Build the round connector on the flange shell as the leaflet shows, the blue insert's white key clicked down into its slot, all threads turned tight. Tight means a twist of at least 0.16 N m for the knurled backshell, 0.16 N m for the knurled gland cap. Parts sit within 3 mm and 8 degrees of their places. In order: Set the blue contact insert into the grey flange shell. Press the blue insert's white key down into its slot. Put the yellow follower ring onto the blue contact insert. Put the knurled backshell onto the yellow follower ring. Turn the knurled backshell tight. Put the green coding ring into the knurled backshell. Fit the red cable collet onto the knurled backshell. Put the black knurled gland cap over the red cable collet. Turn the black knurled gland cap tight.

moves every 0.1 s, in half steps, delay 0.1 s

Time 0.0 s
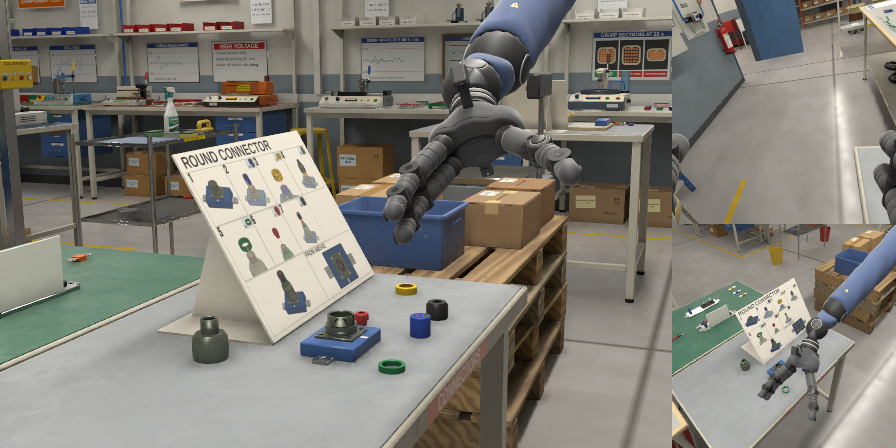C510 R538531477491538408407529521152t500408677i515590678m485590678e609431619

R501498497
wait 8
R500500500501502497500t500501500i500499500m500499500
R499506518504508483500t500509500i500491500m500491500e521524530
R497514540510514466500t500512500i500488500m500488500e540546555
R497518555513522452500t500511499i500489499m500489499e551560566
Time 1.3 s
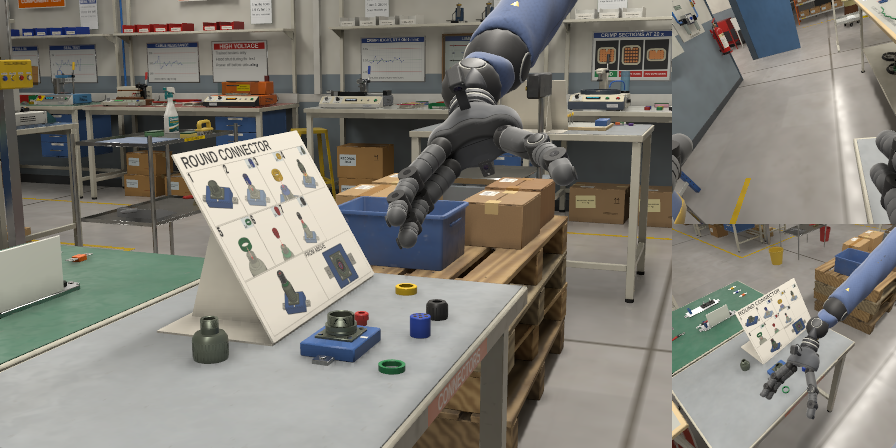C510 R538533481491542409413540527143t500416677i515582679m485582679e613436624

R495518556515528442500t500508499i500490499m500490499e549560560
R495516552516532439500t500507500i500489500m500489500e538540540
R495514545519534440500t500506500i500488500m500488500e528502515
R495514541519536442500t500506500i500488500m500488500e520476496
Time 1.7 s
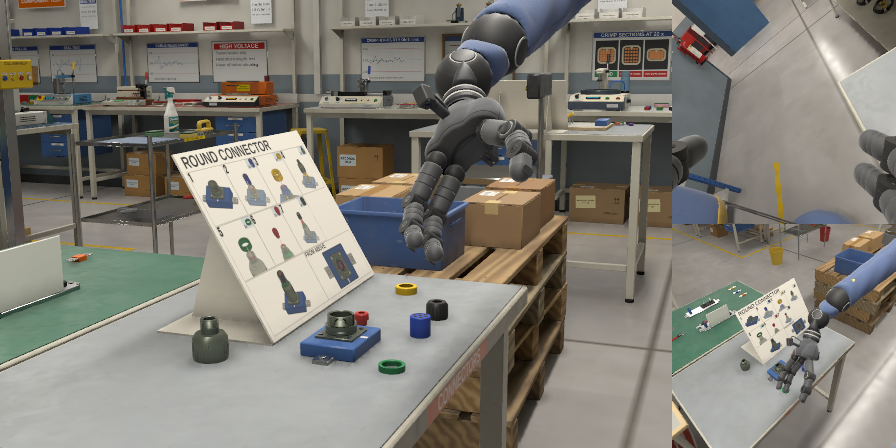C510 R537537495492556418452570552116t500427677i515566678m485566678e621443633

R497514540519540442500t500507500i500488500m500488500e516466487
R497514540518542445500t500508500i500488500m500488500e514466486
R498514538519542447500t500508500i500488500m500488500
R497514536520544449500t500509500i500488498m500488498
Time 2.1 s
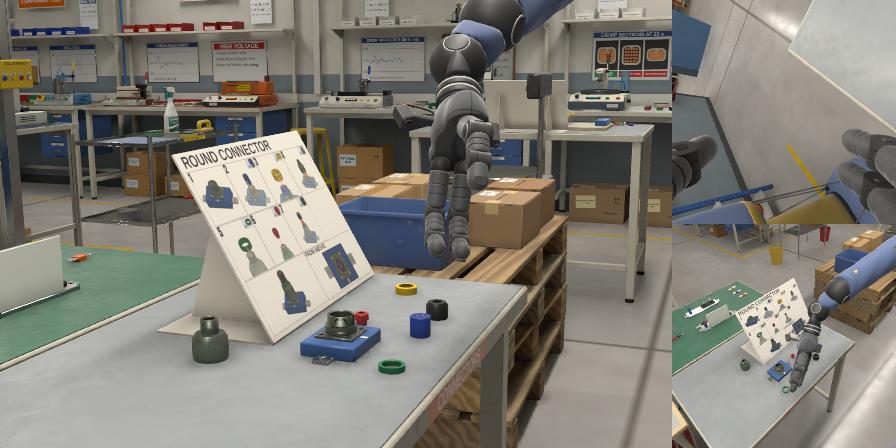C510 R536541503493567426495573568096t500435677i515554678m485554678e624437630

R495512535519548451500t500509500i500488493m500488493
R497512534520550453500t500510500i500488487m500488487e502468480
R498512533520550455500t500510500i500487485m500487485e496466476
R498512533519552457500t500510498i500489489m500489489e495468476
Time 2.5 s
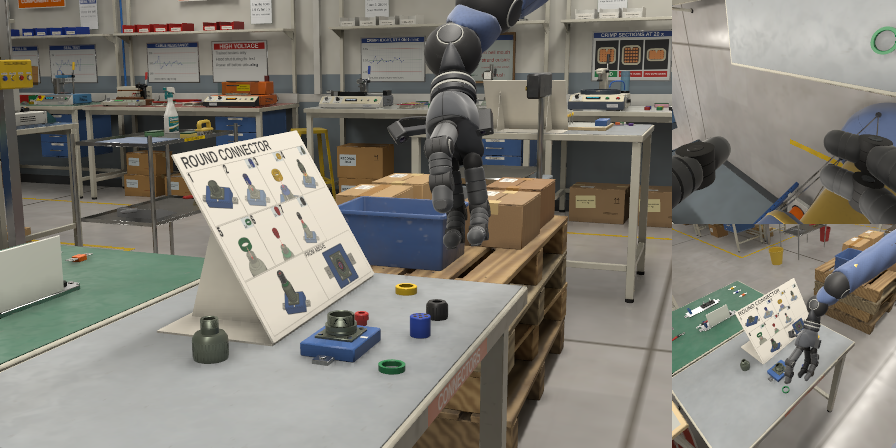C510 R535544512494579438545557569067t500447677i515537666m485537666e624431626

R497512534520554459500t500512490i500492494m500492494e493472477
R497512534521556461500t500512485i500498498m500498498e490474476
R496514532520558464500t500512485i500497500m500497500e487476475
R498514531520560466500t500510491e485476474
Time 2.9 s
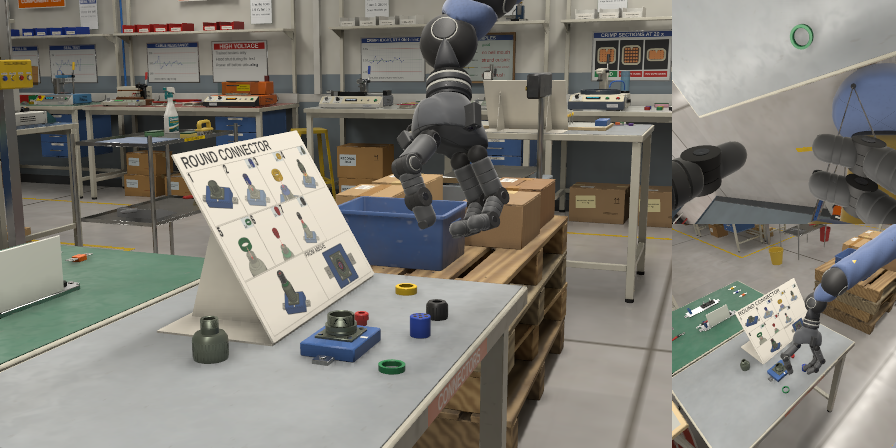C510 R534548520495587452583530546045t500463663i515530660m485530660e622425622

R498514533521560467500t500507497i500499500m500499500e483478475
R497514534520560470500t500500503i500495498m500495498e483480475
R497516536521562472500t500495503i500500499m500500499e480480473
R497518536522564476500t500499498e479482474
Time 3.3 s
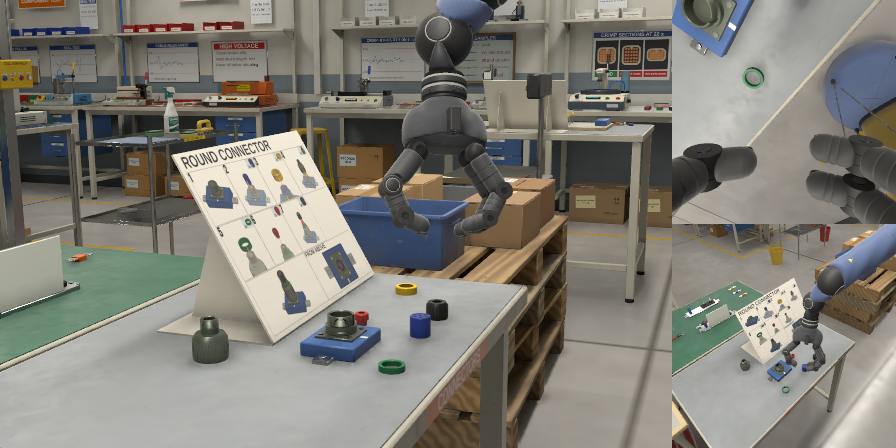C510 R534552530497595468600503500039t500465662i515527659m485527659e619421616

R496518538523564477500t500502497i500502501m500502501e477484475
R496518538522564480500e475488476
R497520540522566485500t500504500e475490476
R497524545523566486500t500503500e473492476
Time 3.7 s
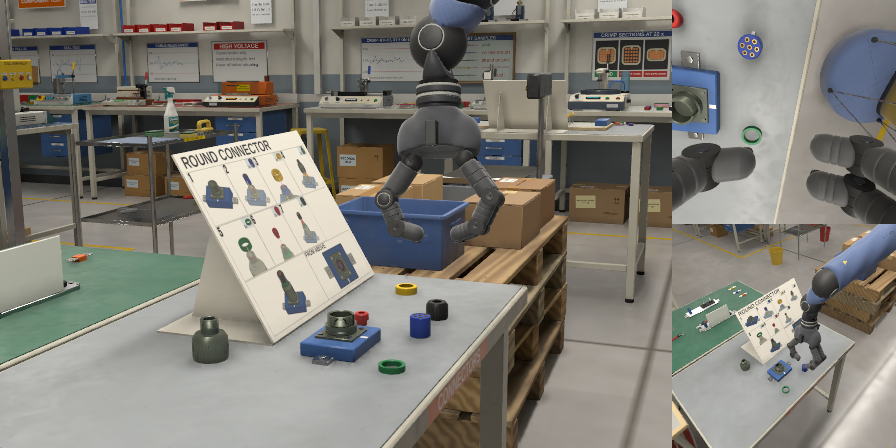C510 R533557540498599484588493452037t500469659i515528660m485528660e614418611

R497526546523566488500e470504484
R496530549522562491500e468534511
R496532549519556494500e470540517
R497532540514536497500
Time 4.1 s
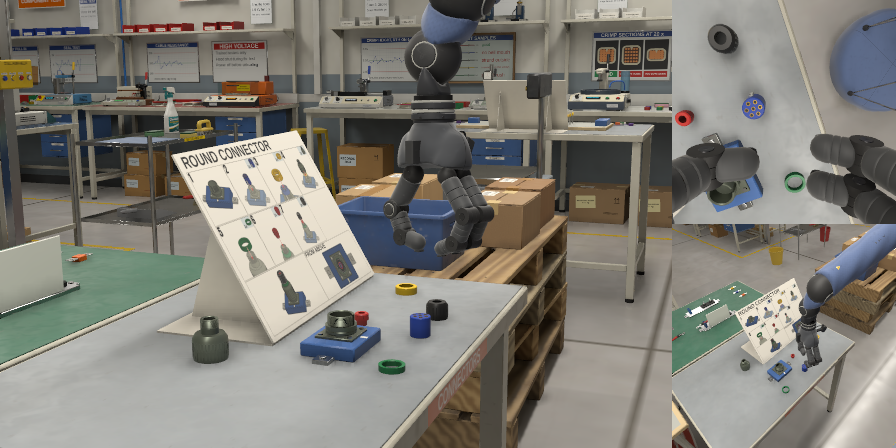C510 R532564551500600497558498419036t500470659i515529660m485528660e609423612

R499526524508516499500
R501516508
R500504500
hold
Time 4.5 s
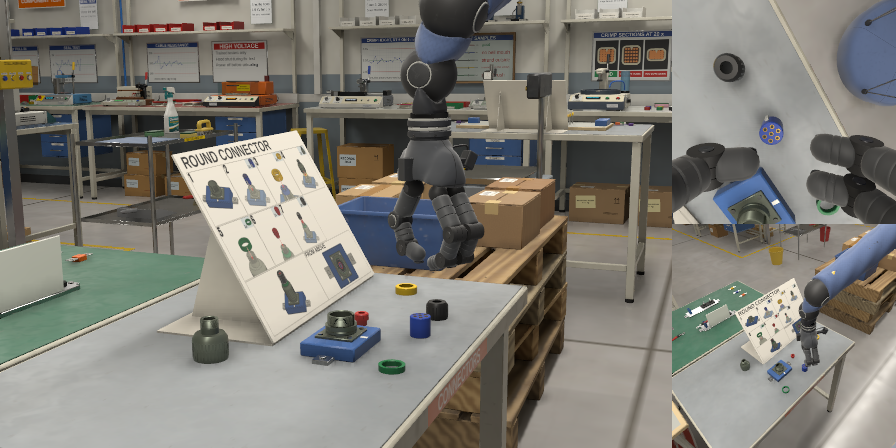C510 R532567554500600499555499417036t500470659i515529660m485528660e607425612

hold
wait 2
R500496496
R500494496
hold
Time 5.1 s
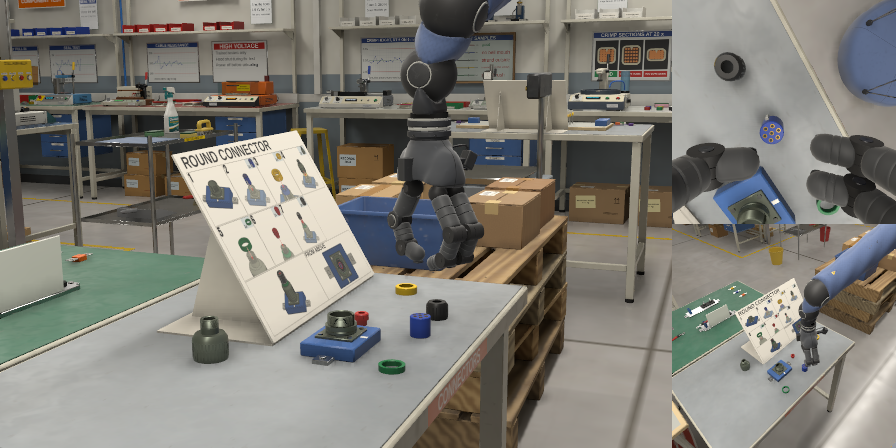C510 R532567554500600500556500417036t500470659i515529660m485528660e607424612

hold
hold
R494516502
R487534505
R484548509e471560529
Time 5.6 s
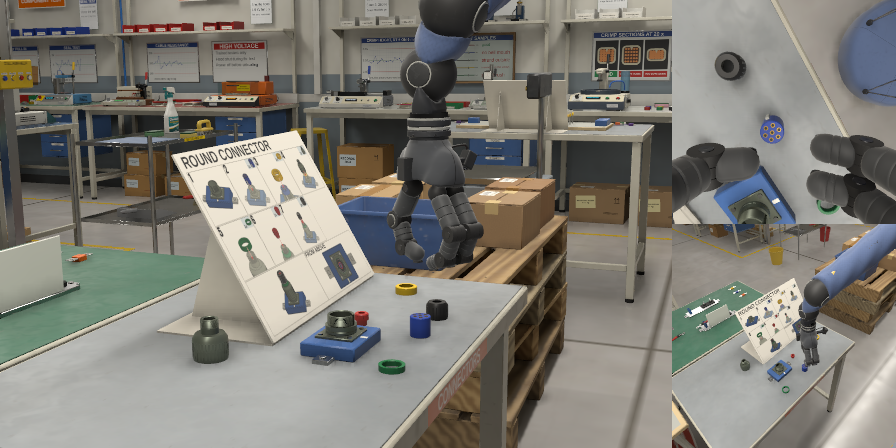C510 R531569554500600500556500417036t500470659i515529660m485528660e604427613

R484556509e471572536
R490558506
R498554501
R501544497
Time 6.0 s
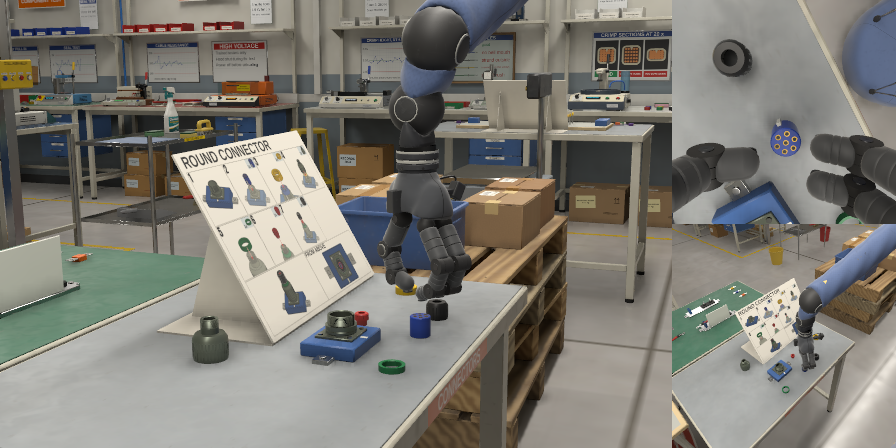C510 R528583556501600499556499417036t500470659i515529660m485528660e598439617

R501536497
R501528497
R501520497
R501510497
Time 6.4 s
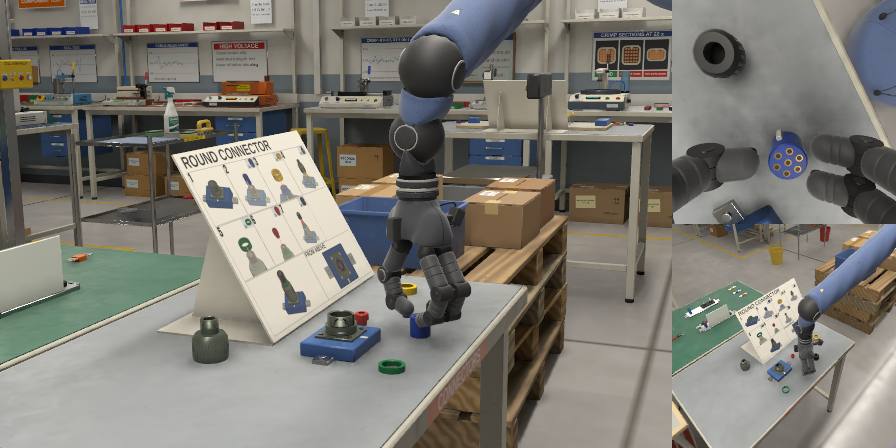C510 R528589556500600500556499417036t500470659i515529660m485528660e595444618

hold
hold
Rt500504500i500496500m500496500
Ri500495500m500495500
Rt500504500i500495500m500495500
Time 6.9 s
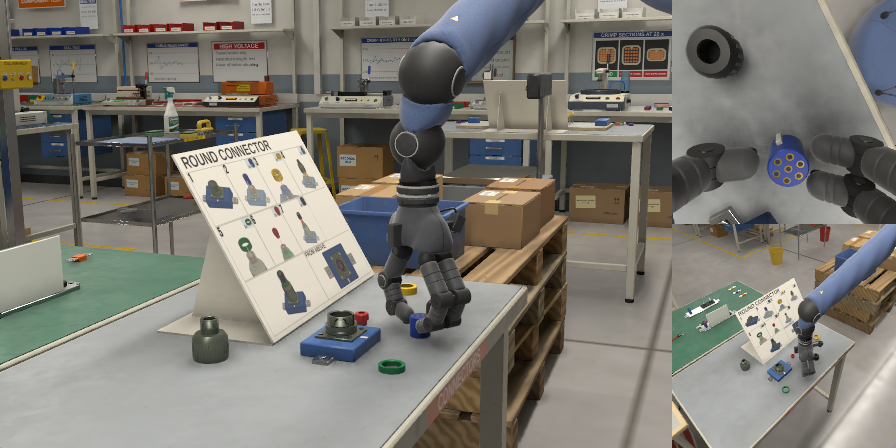C510 R528590556500600500556499417032t500472659i515527660m485527660e595444618

Rt500503500i500495500m500495500
Rt500503500i500495500m500495500
Rt500503500i500495500m500495500
Rt500500499i500495500m500495500
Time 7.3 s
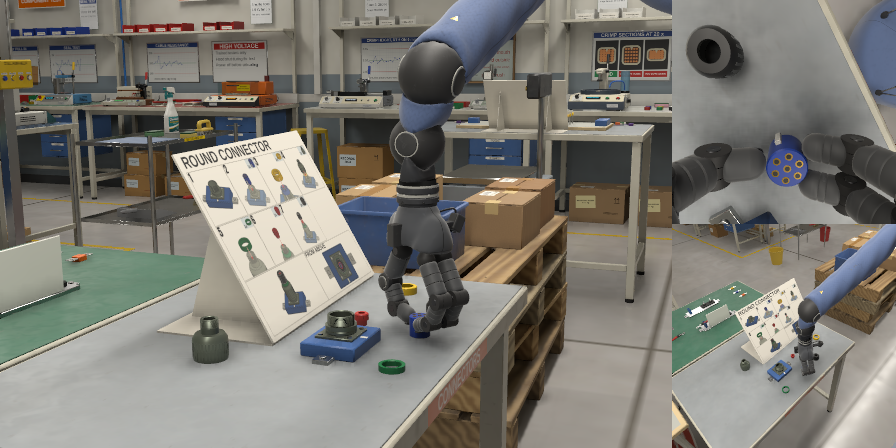C510 R528590556500600500556499417022t500476659i515520660m485520660e595444618

Rt500500499i500499500m500499500
Rt500503498i500498499m500498499
Rt500506497i500498498m500497498
R501494497500502500500t500506497i500497498
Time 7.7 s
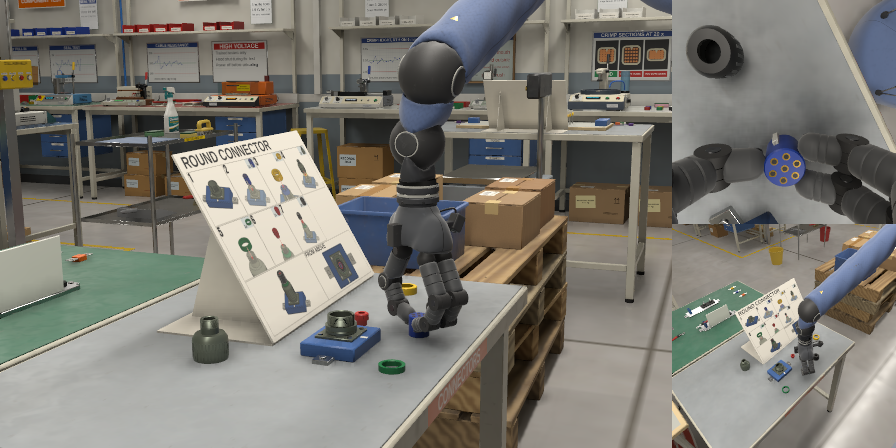C510 R528590556500600499556499417020t500476658i515519660m485519660e595444618

R500482496500504500500t500507498i500495498m500495498e506490498
R498466494500510500500
R488452492502528499500
R478446488502548499500
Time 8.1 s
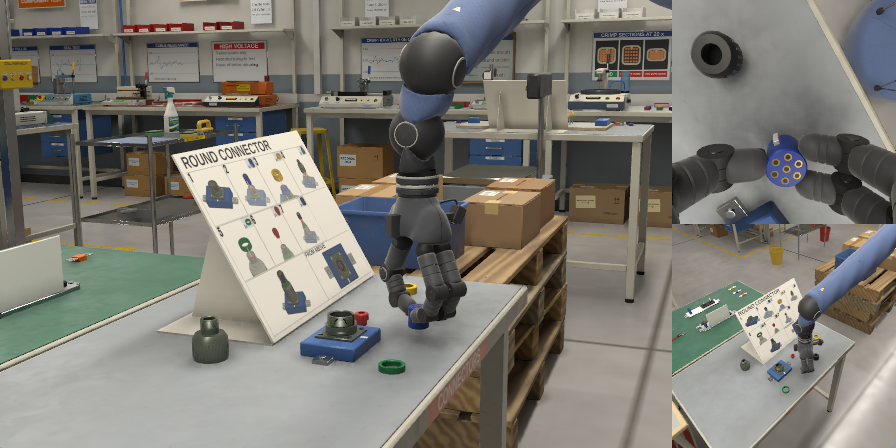C510 R526582555500600500542500409020t500477658i515520660m485520660e597441617

R470454484500560500500t500505498i500494497m500494497e494492492
R466464481500566500500e487498488
R464472480502568499500e478506489
R463478478502566499500e476512488
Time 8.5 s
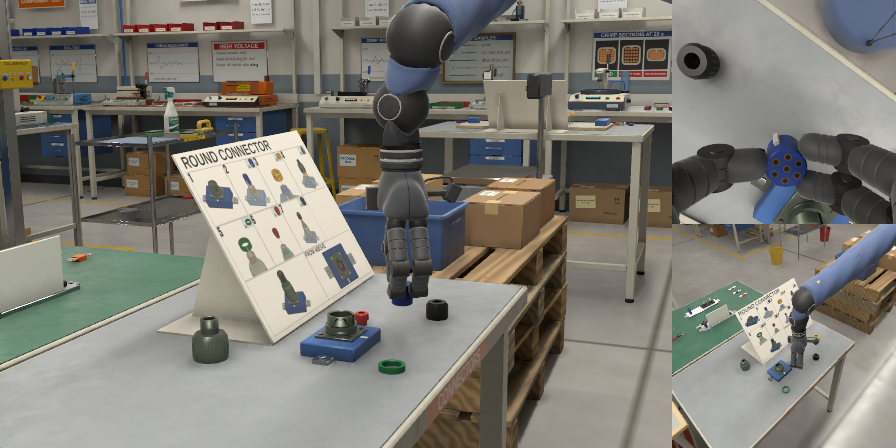C510 R519575552500600500494500400020t500477658i515520660m485520660e594440615

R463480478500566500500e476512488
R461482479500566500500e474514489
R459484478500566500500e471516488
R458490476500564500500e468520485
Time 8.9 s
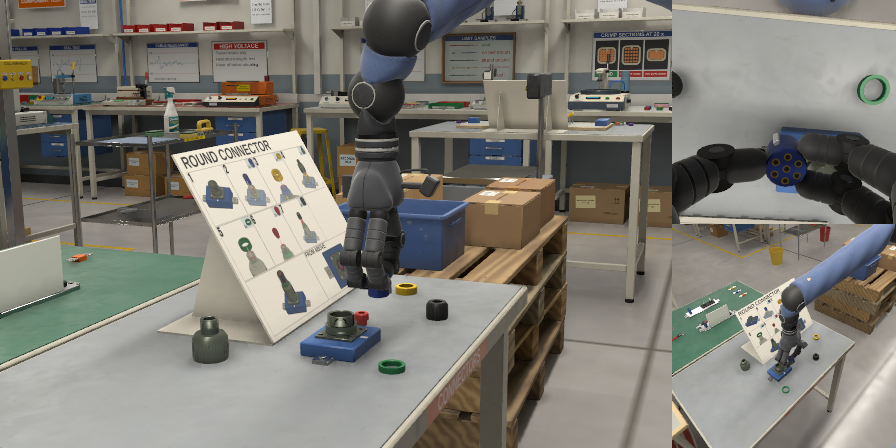C510 R510572548500600500448500415020t500477658i515520660m485520660e589442612

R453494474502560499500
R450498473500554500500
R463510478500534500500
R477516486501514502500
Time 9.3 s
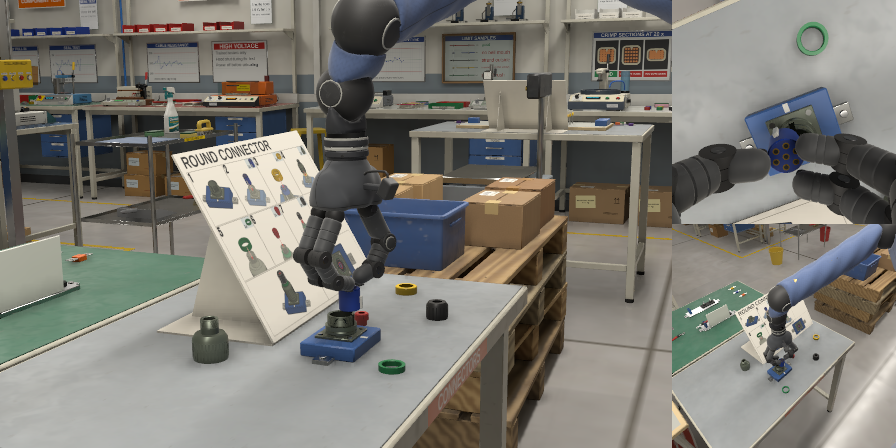C510 R501573544500600500424500435011t500481657i515515658m485515658e581446608

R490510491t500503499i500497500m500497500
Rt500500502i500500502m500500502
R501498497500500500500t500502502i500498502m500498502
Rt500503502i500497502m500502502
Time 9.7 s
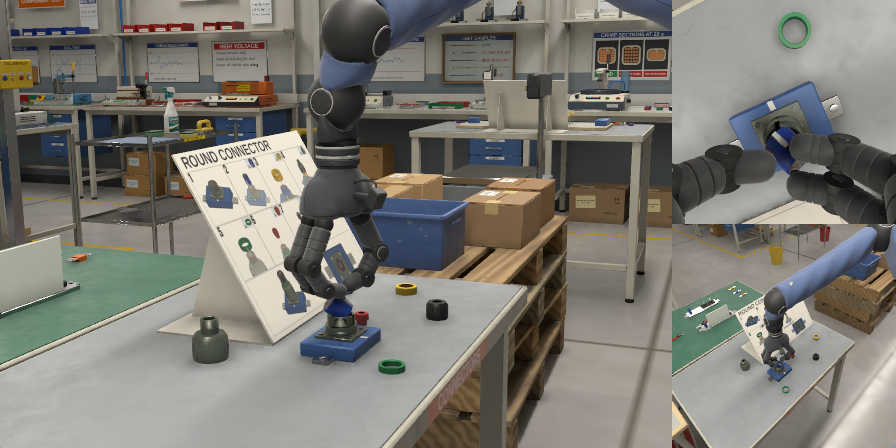C510 R500574543500600500423500437007t500483658i515513659m485513659e579448607

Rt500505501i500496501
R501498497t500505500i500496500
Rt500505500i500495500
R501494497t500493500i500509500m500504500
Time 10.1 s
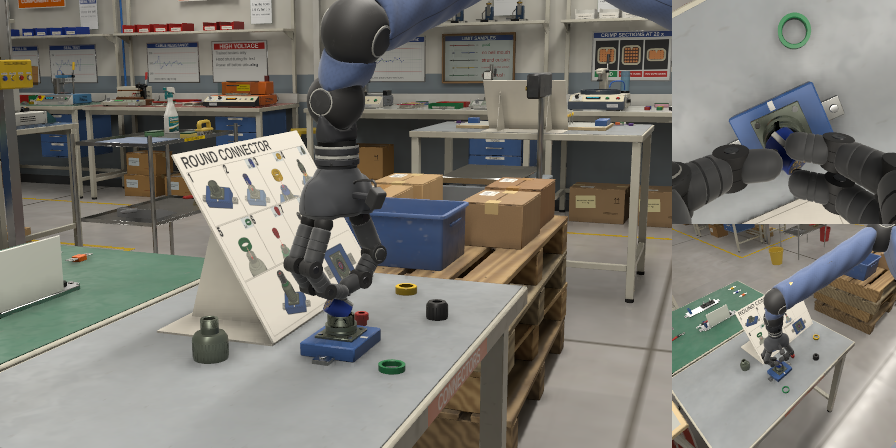C510 R500574543500600500423500437000t500489659i515508660m485515660e579448607

R501490497t500483500i500518500m500512500
R499482498t500480501i500520500m500514500
R499476498i500514500
R501474497500494500500t500494501m500506500
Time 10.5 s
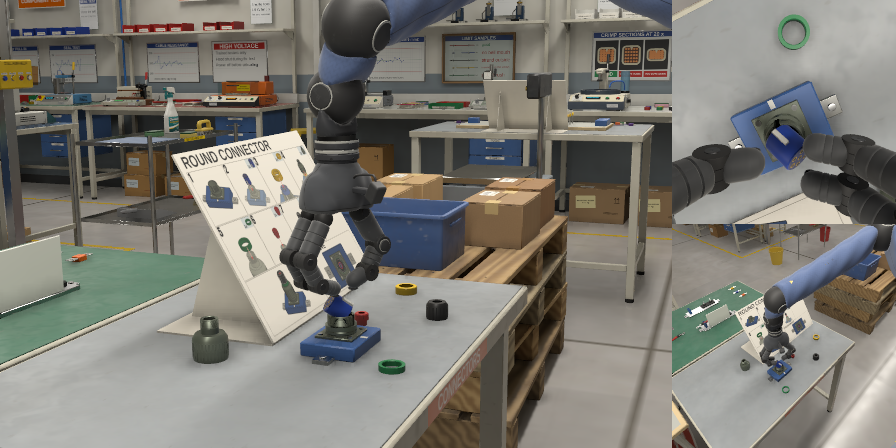C510 R500572543500600500423500437035t500470659i515527660m485527660e580446607

R501482497500474500500
R498492496503448501500t500500499e498480486
R498496494503424503500e498474479
R498494494502408504500
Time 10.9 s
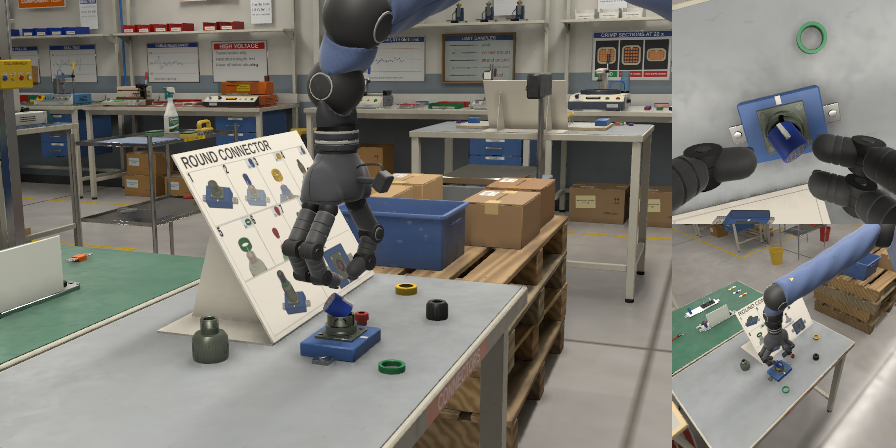C510 R499569543499600501458500409039t500469659i515530660m485530660e581441604

R498494496502402504500e507474484
R498496496502400504500
R498496496502400504500e507474484
R498494496500400504500
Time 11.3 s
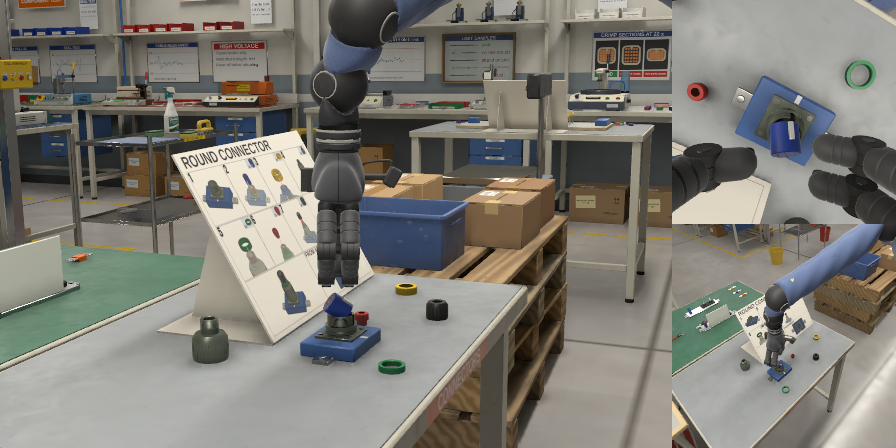C510 R499569543496600500531501405039t500469659i515530660m485530660e582435600

R498494496497400503500e509476490
R498496496497400503500
R497496497498402505500e505480487
R497498497498402505500
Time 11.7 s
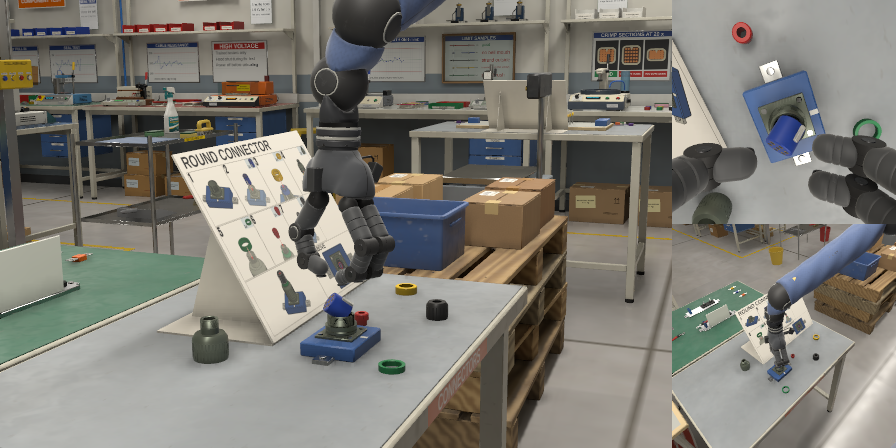C510 R498569542496600496587502451039t500469659i515530660m485530660e584429597

R498496496497400503500e501480482
R498496496497400503500
R497496497496400502500e494480470
R497498497496400502500
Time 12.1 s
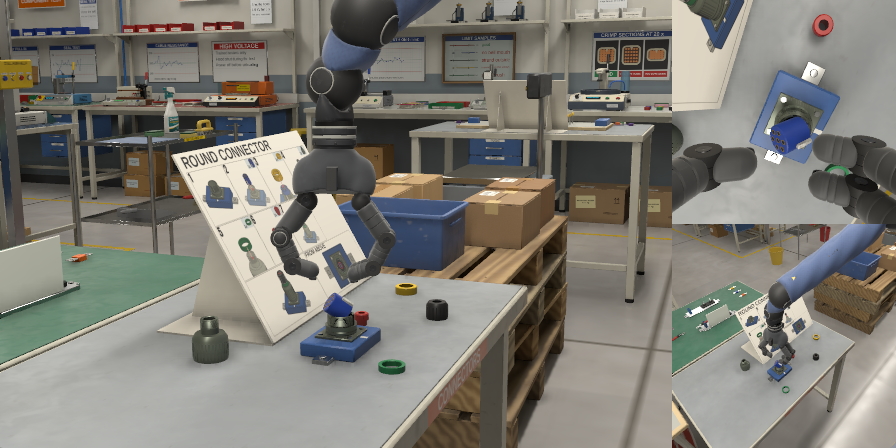C510 R498569542499600492599502514039t500469659i515530660m485530660e584424592

R496498495496402502500
R496498495496402502500e479478450
R496500495497402499500
R496498495497400499500
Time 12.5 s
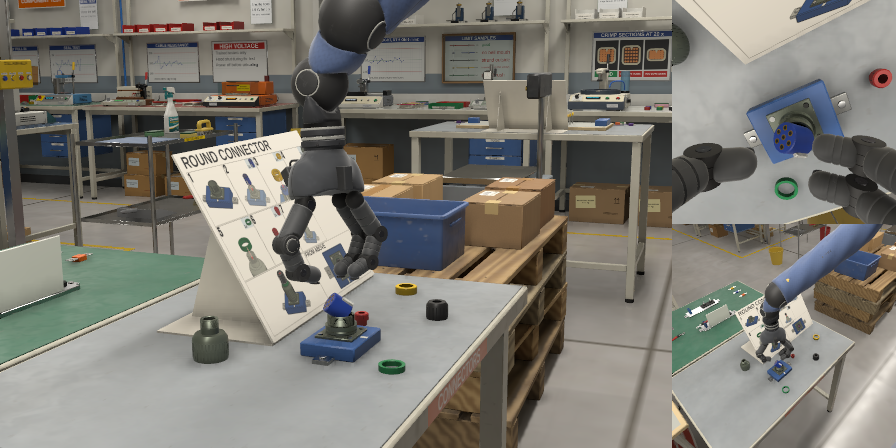C510 R497569542507599492556503583039t500469659i515530660m485530660e581418581

R498500494497396499500e472478423
R498498494497398499500
R498498494499400498500
R498500496499408498500
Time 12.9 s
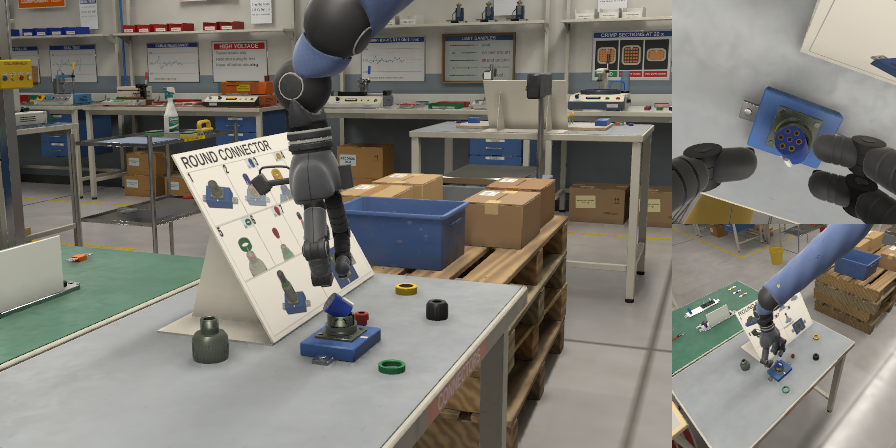C510 R496569541513599498484504599039t500469659i515530660m485530660e576413563

R498500496499424498500e482494445
R498498496499448498500e487504475
R499498498500474500500
hold
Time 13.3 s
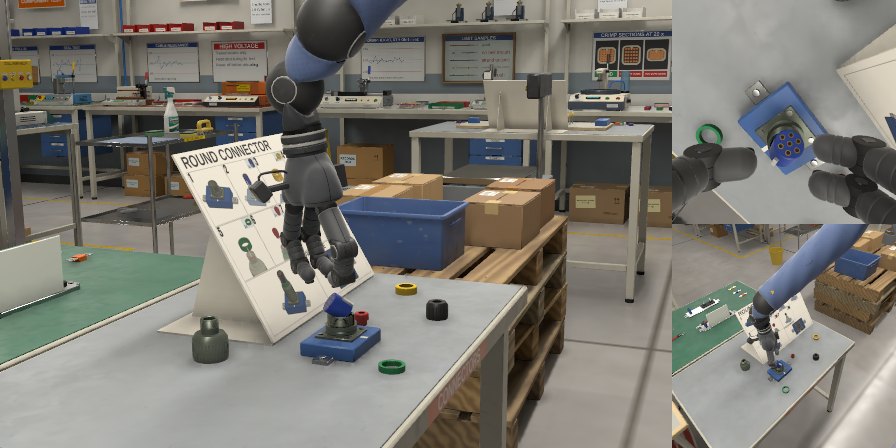C510 R496569541514599502453505588039t500469659i515530660m485530660e574411555

hold
hold
R498514496e485522521
R498530496e477540540
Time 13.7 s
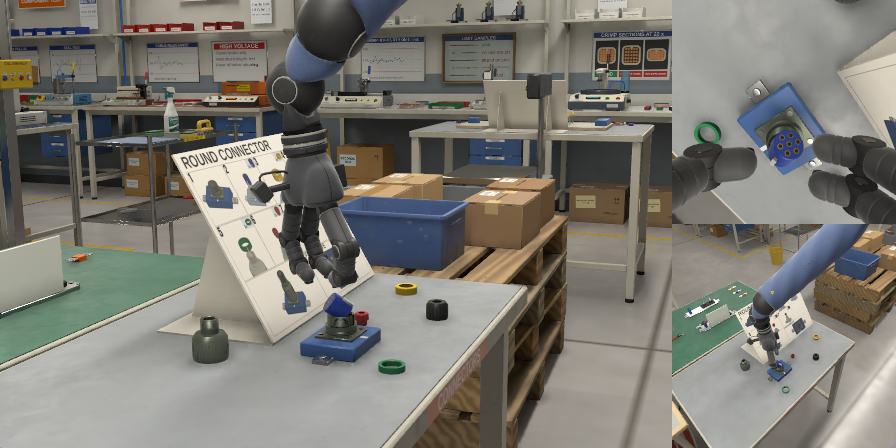C510 R496570541514599502453504588039t500469659i515530660m485530660e573413556

R499538498e476548547
R499534498e479546543
R501526497e482540535
R503518497e487530525
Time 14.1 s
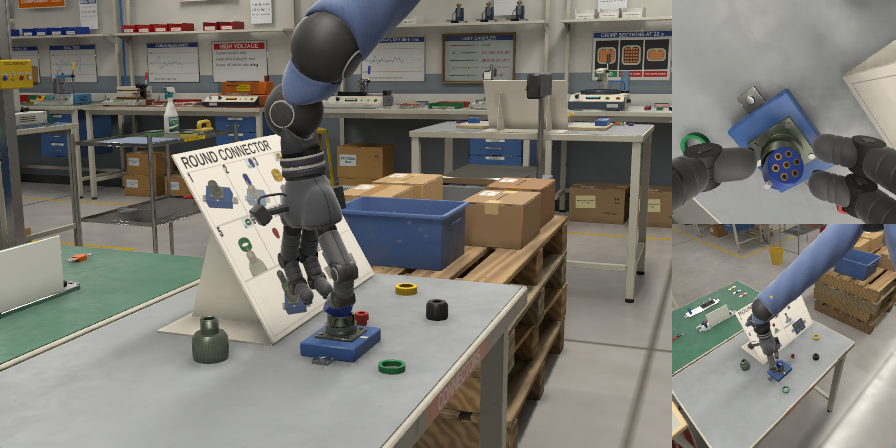C510 R495579541514599502453505588039t500469659i515530660m485530660e570421565

Re490518513
R500500496
hold
hold
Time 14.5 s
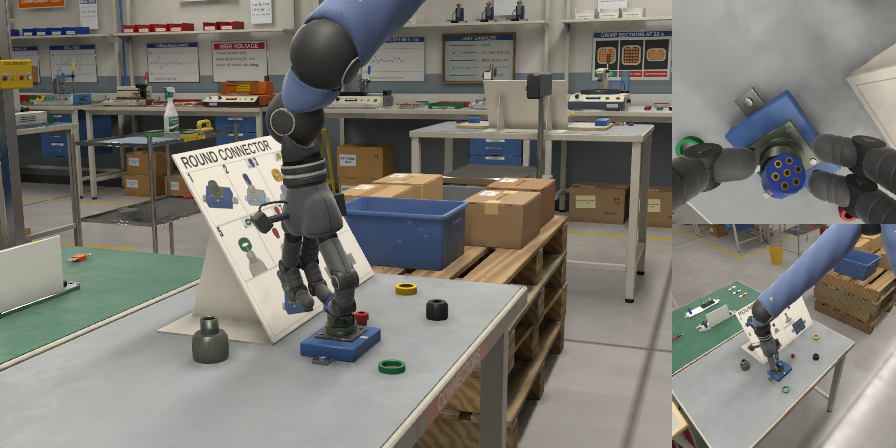C510 R496579541514599502453504588039t500469659i515530660m485530660e569423567

R502500499t500505500i500496500m500496500e495512509
Rt500506500i500490500m500495500e494518518
Ri500495500m500495500e496520521
R503498497i500495500m500495500
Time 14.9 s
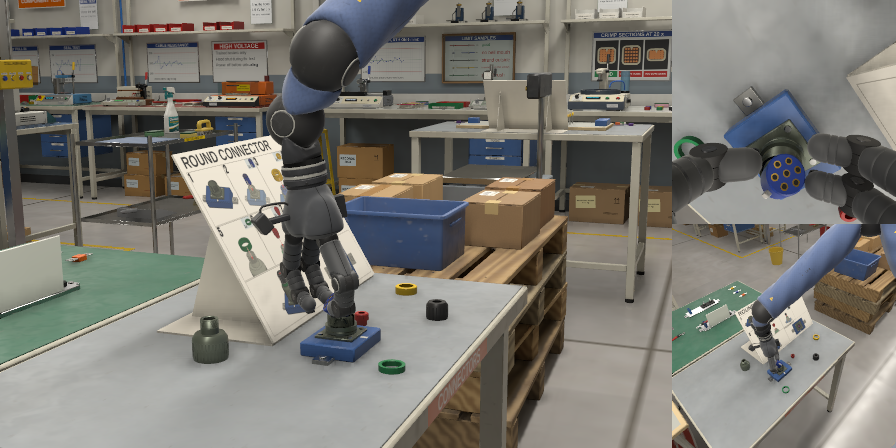C510 R496580541514599502453504588028t500474659i515523660m485526660e569424570

Rt500502500i500496500m500495500e496512510
Rt500502500m500499500
Rt500503500i500498500m500501500
R501498497t500499500m500499500
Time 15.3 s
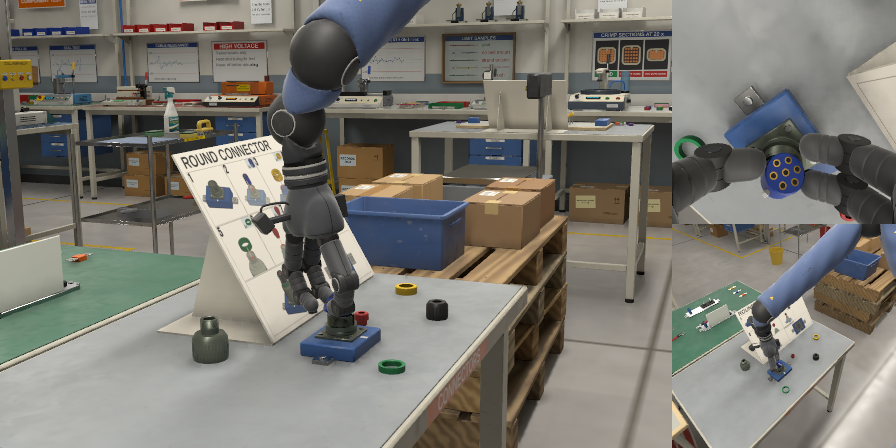C510 R496580541514599502453504588023t500476659i515520660m485525660e569425571

R501492497t500500499i500499499m500496499e497510508
R501486497m500496499e501510519
R501480497500502506500t500502499i500498499m500496499e510508530
R502478499499504513500e525502546
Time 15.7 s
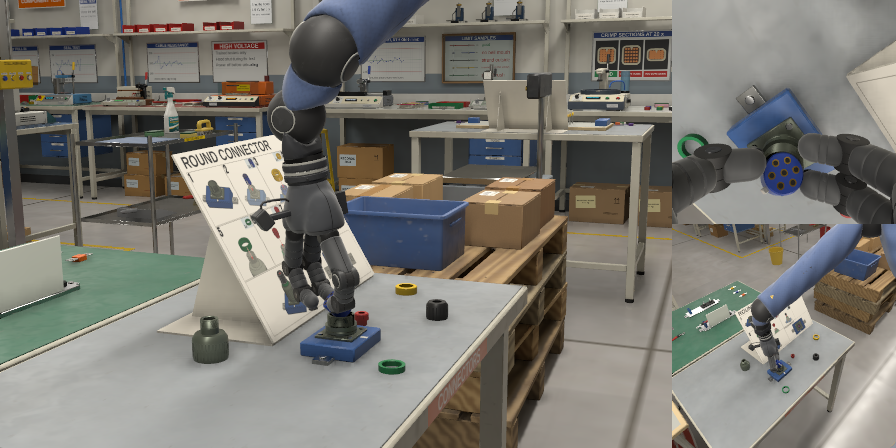C510 R496577541511599502454503589022t500475658i515519659m485522660e571426575

R504478500497504529500
R506482500495506545500t500502499i500499500
R508486499493508557500t500503499i500499500
R508488499493508561500i500498500m500496499
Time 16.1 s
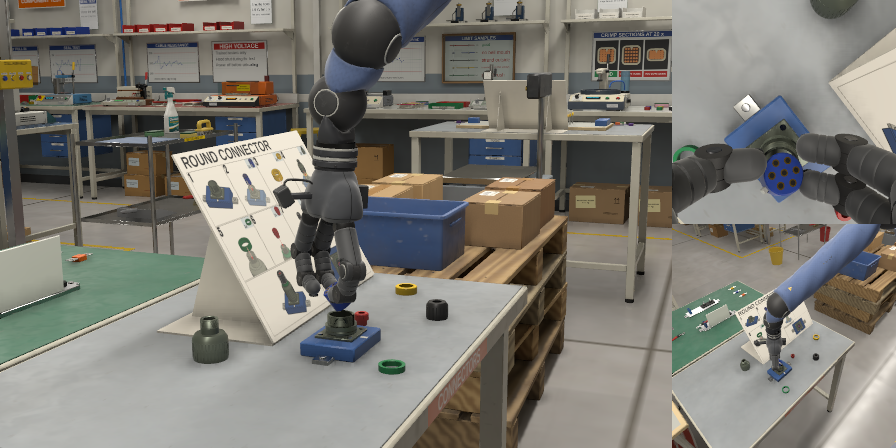C510 R496574541477597499459491591021t500476658i515518659m485522660e584424591

R508492499492508564500t500504499
R510496498492508564500i500498499m500495498
R510498498491508558500e545566594
R507498497493506551500t500504499i500498500m500494498e540600607
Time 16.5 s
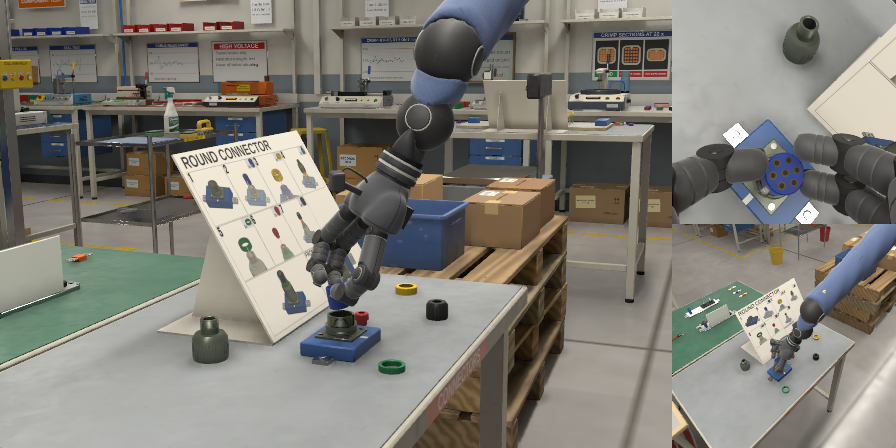C510 R497573541438579496470481593019t500477658i515516658m485522661e597431610

R506500500496504536500i500499500e532600593
Rt500503499m500495498e518564553
Rt500502499i500501500
Rt500501499m500496498
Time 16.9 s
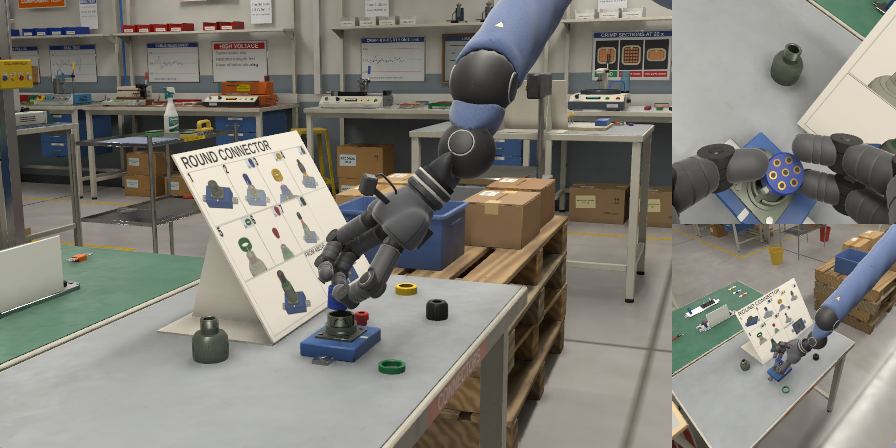C510 R497573542430571496473479594019t500477659i515515659m485522661e600443621

R500496496i500502501
Rt500501500m500496499
Rm500497499
hold
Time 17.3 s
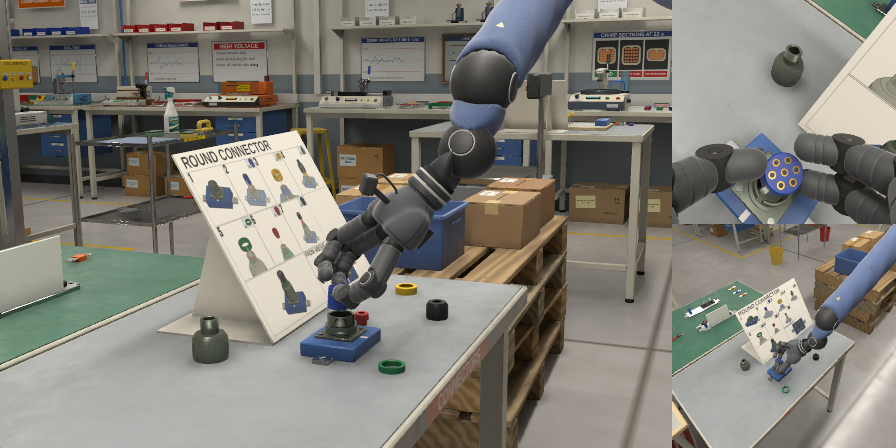C510 R497573542430571496473479594021t500476659i515517659m485522661e601443622

Rt500502499
R501496497
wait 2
R501500497501496497500e509520518
R501502497500492494500e518530527
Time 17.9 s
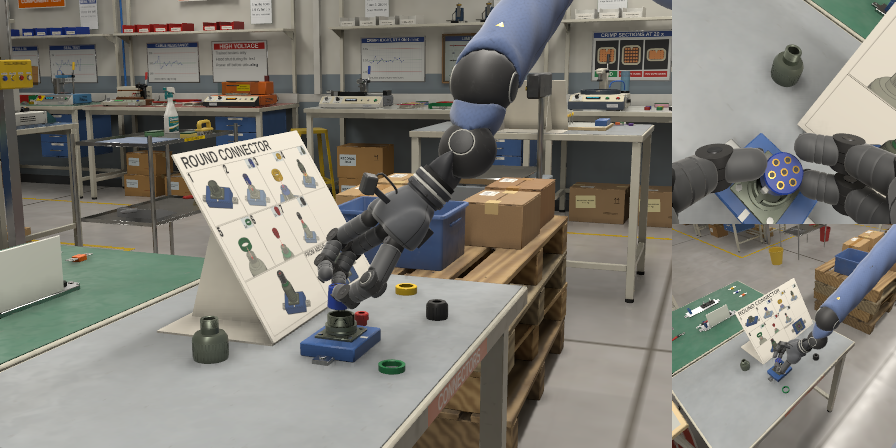C510 R497573541430571495472479594021t500476659i515517659m485522661e601444623

R502502499499490492500e521534530
R502500499499492492500e518532529
R501502497500494494500
R501504497500496496500
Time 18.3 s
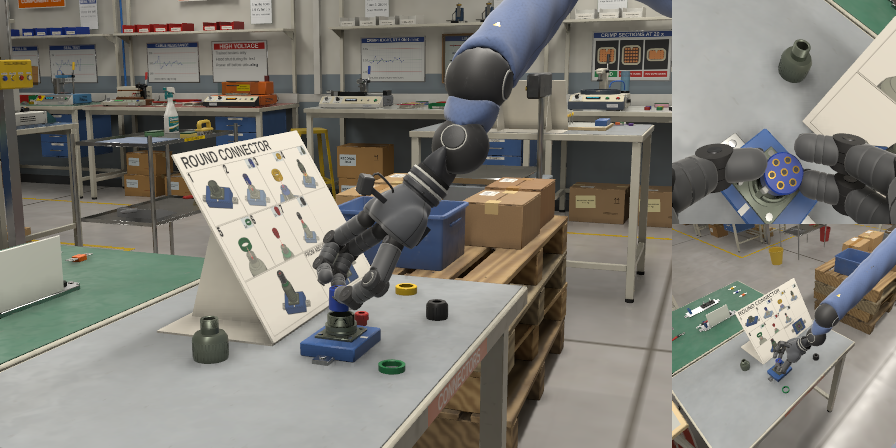C510 R498574542435575490466482592021t500476659i515517659m485522661e604449627

hold
R501500497
hold
hold
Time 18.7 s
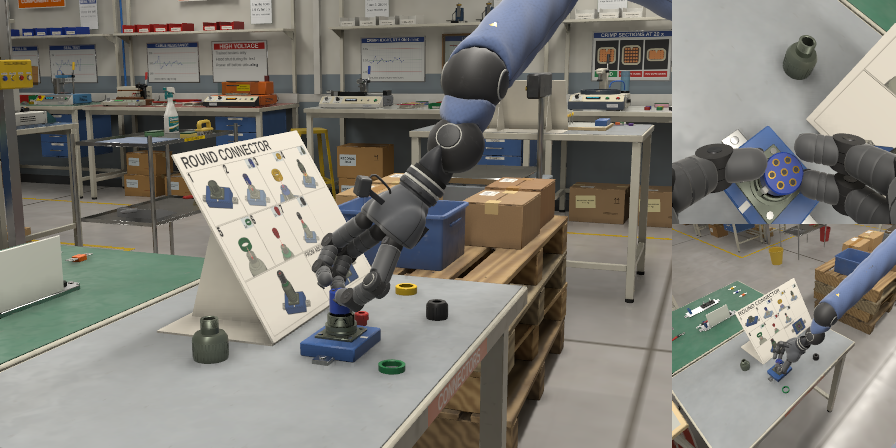C510 R498574542435576490465482592021t500476659i515517659m485522661e604450627

hold
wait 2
R502498495
hold
hold
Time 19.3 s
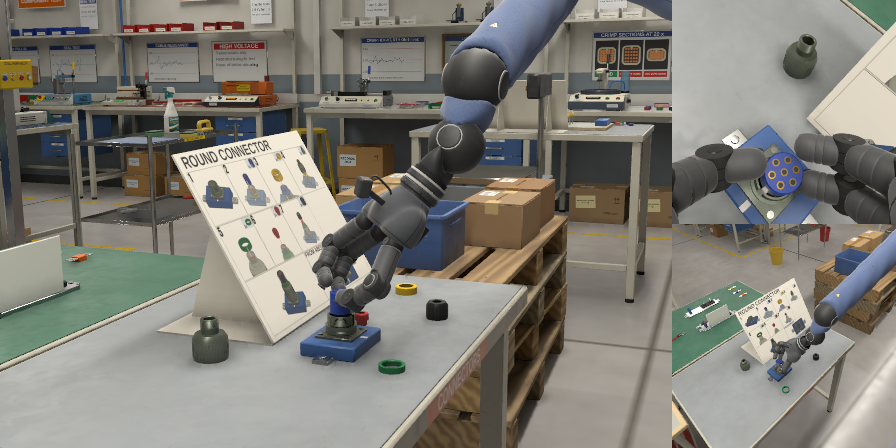C510 R498575541435576490465482592021t500476659i515517659m485522661e604450627

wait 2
R499498498500498500500
R499502498
R501506497
R501508497
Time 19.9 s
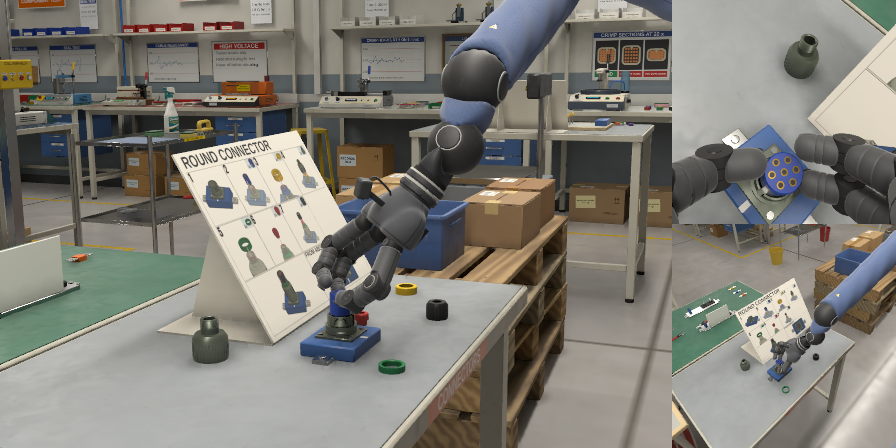C510 R498575541436576489464482591021t500476659i515517659m485522661e604451628

R501508497
R501508497
R501508497
R500506496
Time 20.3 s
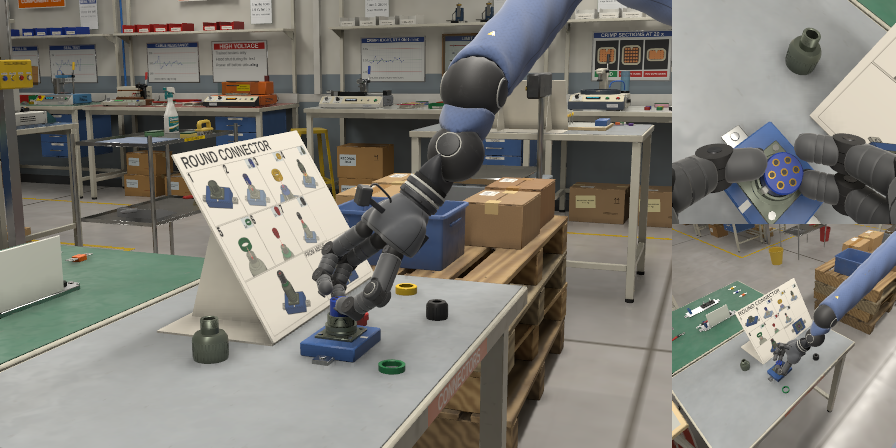C510 R498578541436576489464482591021t500476659i515517659m485522661e603453628

hold
hold
R501498497t500503499m500496498
hold
Rt500501499m500498499
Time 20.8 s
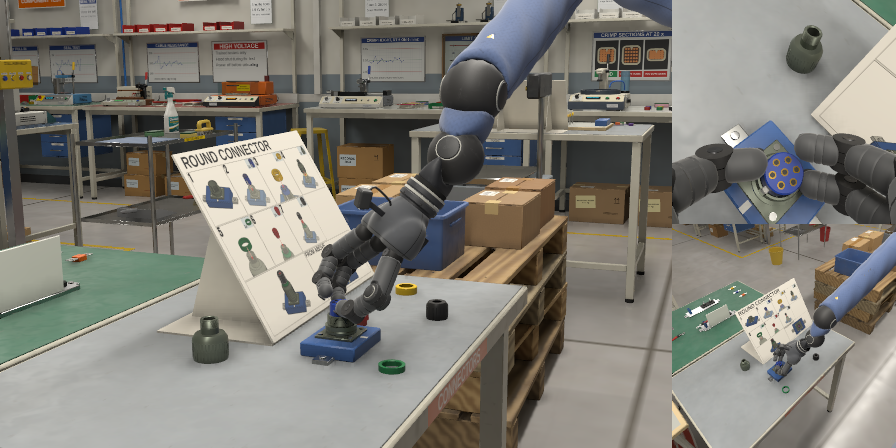C510 R498578541436576489464482591020t500476659i515517659m485522661e603453628

R500496496t500499500m500500501
Rt500498500i500502500m500502500
R501494497t500497500i500503500m500503500
R501494497t500496500i500505500m500504499
